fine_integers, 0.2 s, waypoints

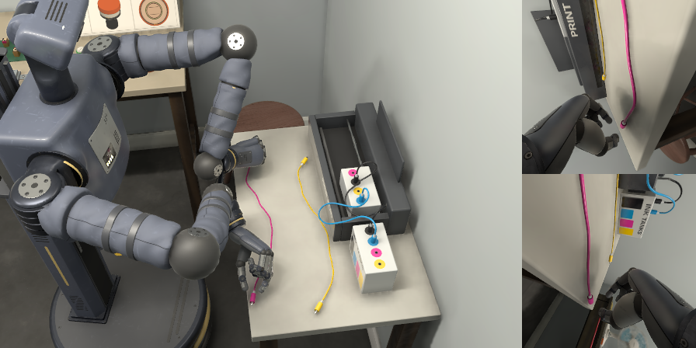R 475 -213 44, -3 -85 -53, 100 -3 0, 11, tips 15 28 125, 15 65 125, 6 43 74, -10 40 66, -21 39 60. L 419 224 36, -10 84 -53, -99 -12 0, 11, tips 15 -28 124, 15 -66 125, 6 -44 74, -10 -40 66, -21 -40 59. Base. Camera 595 -853 1190, -9 65 -76, 99 10 -3
47547,-21259,4365,16372,15815,-9085,1117,1521,2807,12469,1504,6546,12528,619,4303,7364,-970,4017,6615,-2137,3947,5962,41941,22365,3557,-17128,15259,9572,1133,1515,-2844,12411,1492,-6569,12521,643,-4385,7382,-985,-4011,6616,-2098,-3952,5941,0,0,0

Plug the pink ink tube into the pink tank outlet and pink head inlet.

47460,-21270,3643,16396,15856,-9080,1115,1537,2814,12470,1482,6503,12521,611,4318,7392,-976,4050,6558,-2159,3930,5896,41943,22412,3574,-17153,15264,9555,1116,1510,-2857,12411,1472,-6535,12516,635,-4404,7395,-987,-3997,6646,-2074,-3953,5956,3,0,3
